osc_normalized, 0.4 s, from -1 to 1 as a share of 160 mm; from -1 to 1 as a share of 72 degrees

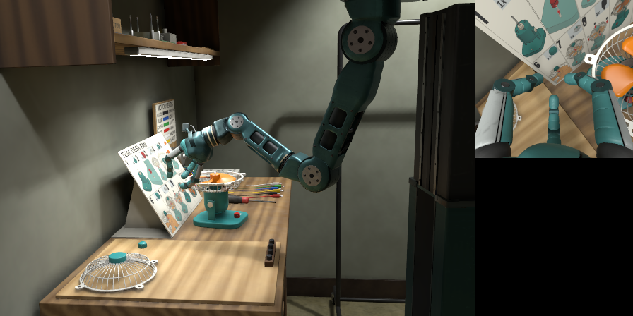R 562 -250 182, 53 -27 -81, -85 -22 -48, 42, tips 0 -29 152, 25 15 152, -25 15 153. Base. Camera 383 1102 495, 1 -98 -19, -100 0 -3

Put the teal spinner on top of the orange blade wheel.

[0.241, 0.517, -0.236, 0.067, -0.043, 0.021, 0.43, 0.000, 0.000, 0.000, 0.000, 0.000, 0.000, 0.000, 0.000, 0.000, 0.000, 0.000, 0.000]
